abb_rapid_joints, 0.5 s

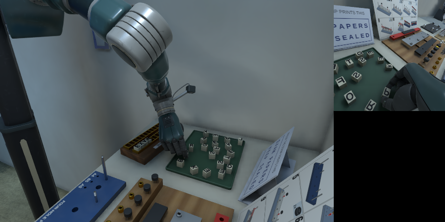R joints 36 64 -87 106 -147 93 10, 332 -398 24, 29 -18 -94, -56 -83 -2, 7, tips 15 30 124, 16 60 125, 6 44 72, -10 40 64, -21 40 57. Torso joints 832. Base. Camera -39 -849 439, 51 76 -41, 82 -57 -2
MoveAbsJ [35.9,64.3,-86.5,105.9,-147.1,92.6,10.2], vmax, fine, tool0;
g_MoveTo 6.8;
Set_thumb [15.1,30.2,123.9];
Set_index [15.6,60.4,124.9];
Set_middle [6.0,43.5,71.5];
Set_ring [-10.3,40.2,63.6];
Set_little [-21.2,39.6,56.9];
Set_torso [831.6];
Set_base [0.0,0.0,0.0];

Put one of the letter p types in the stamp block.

MoveAbsJ [38.7,65.6,-80.3,111.5,-134.7,103.7,18.6], vmax, fine, tool0;
g_MoveTo 0.0;
Set_thumb [15.9,42.4,120.3];
Set_index [17.4,50.2,121.3];
Set_middle [6.0,43.7,66.0];
Set_ring [-10.2,41.2,58.3];
Set_little [-21.0,40.4,53.1];
Set_base [0.0,0.1,0.0];
